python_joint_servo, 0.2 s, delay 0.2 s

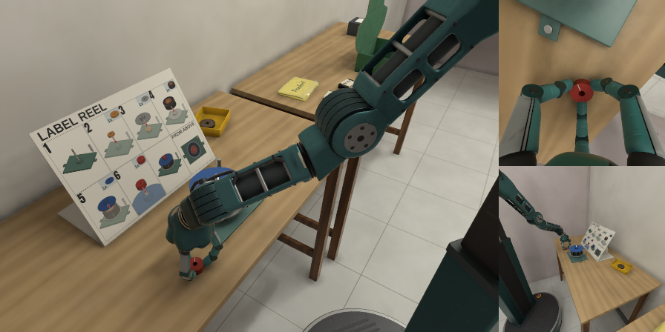R joints -81 32 35 -43 -48 -104, 211 465 17, 0 0 -100, -88 -48 0, 33, tips 0 -25 152, 21 12 152, -22 13 151. Torso joints 821. Base. Camera -298 531 687, 73 -28 -62, -35 -94 1
arm.servo_j([-1.412, 0.551, 0.617, -0.746, -0.844, -1.809])
arm.gripper.move(0.033)
arm.move_thumb(0.000, -0.025, 0.152)
arm.move_index(0.021, 0.012, 0.152)
arm.move_middle(-0.022, 0.013, 0.151)
torso.move(0.821)
base.move(0.000, 0.000, 0.000)

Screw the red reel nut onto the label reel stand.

arm.servo_j([-1.407, 0.508, 0.745, -0.698, -0.905, -1.886])
arm.gripper.move(0.015)
arm.move_thumb(0.000, -0.004, 0.141)
arm.move_index(-0.005, -0.003, 0.136)
arm.move_middle(0.005, -0.003, 0.135)
